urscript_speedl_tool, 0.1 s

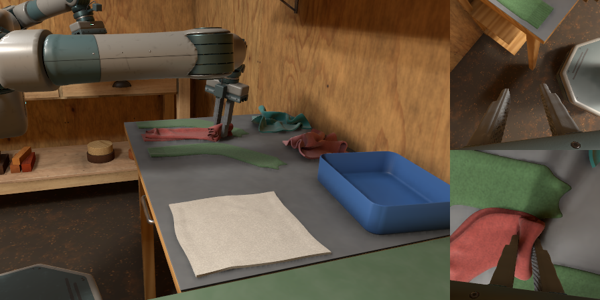R -3 378 1171, -12 99 8, 82 14 -55, 21. L -448 233 1442, 31 94 -15, -42 0 -91, 48. Base. Camera 1203, 1 35 94, 100 -3 0

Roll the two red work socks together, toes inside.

speedl(in_tool([-0.001, -0.015, -0.015, -0.63, -0.02, -0.04]), a=5) # right
rq_move(214) # right
speedl(in_tool([0.000, 0.000, 0.000, 0.00, 0.00, 0.00]), a=5) # left
rq_move(159) # left
set_base([0.000, 0.000, 0.00])
